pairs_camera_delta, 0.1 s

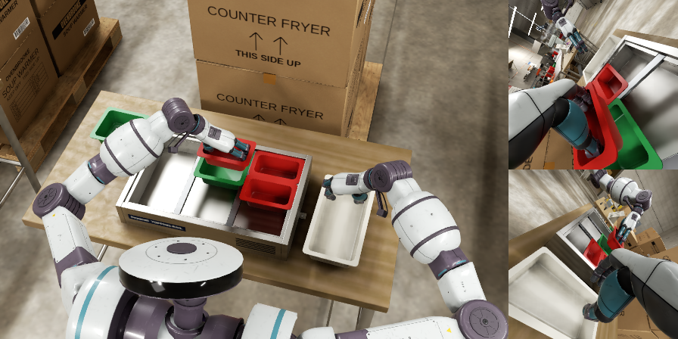R 281 85 1828, 11 34 93, -95 -23 20, 53, tips 21 21 153, 30 95 155, 6 95 154. L -97 -56 1947, 10 29 95, -97 -18 16, 92, tips 16 -8 155, 31 -124 153, 6 -116 158. Base. Camera 1678, -2 -62 -78

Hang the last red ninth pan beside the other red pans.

R: position x=+0 y=+0 z=+0 rotation rx=+0.0 ry=+0.1 rz=+0.0 grip=+1 thumb thumb_x=+0 thumb_y=+0 thumb_z=+0 index index_x=+0 index_y=+0 index_z=+0 middle middle_x=+0 middle_y=-1 middle_z=-1 | L: position x=+27 y=+42 z=-32 rotation rx=-0.5 ry=+0.3 rz=-0.1 grip=+27 thumb thumb_x=+1 thumb_y=+34 thumb_z=-9 index index_x=+0 index_y=-16 index_z=-5 middle middle_x=-1 middle_y=-16 middle_z=-2 | base forward=+0 left=+0 turn_left=+0.0
